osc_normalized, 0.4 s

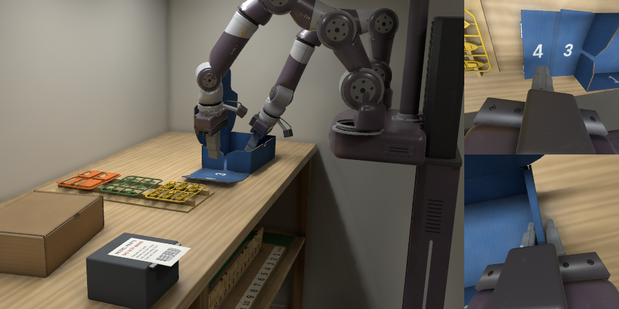R 446 -157 24, 48 -15 -86, -8 -99 12, 20. L 445 213 86, -1 -21 -98, -17 -96 21, 0. Base. Camera -68 1620 447, 30 -92 -23, -95 -32 2

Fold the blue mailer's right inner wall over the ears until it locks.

[0.002, 0.001, -0.001, 0.000, 0.000, 0.000, 0.61, -0.001, 0.214, -0.255, 0.075, 0.037, 0.198, 1.00, 0.000, 0.000, 0.000]
